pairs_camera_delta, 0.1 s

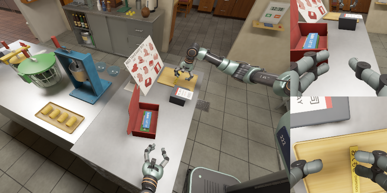R 275 -138 1019, -9 64 77, -87 -43 26, 44, tips 0 -31 129, 12 30 131, -12 30 130. L 62 260 668, 28 -49 82, 96 22 -19, 30, tips 0 25 146, 12 -23 146, -12 -22 147. Base. Camera 796, -1 -65 -76

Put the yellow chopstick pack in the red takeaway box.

R: position x=+37 y=-30 z=+36 rotation rx=-0.3 ry=+3.9 rz=-0.6 grip=-1 thumb thumb_x=+0 thumb_y=+0 thumb_z=+0 index index_x=+0 index_y=-1 index_z=+0 middle middle_x=+0 middle_y=-1 middle_z=+0 | L: position x=+0 y=+0 z=+0 grip=-1 thumb thumb_x=+0 thumb_y=+0 thumb_z=-1 index index_x=+0 index_y=+0 index_z=+0 middle middle_x=+0 middle_y=+0 middle_z=+0 | base forward=+0 left=+0 turn_left=+0.0
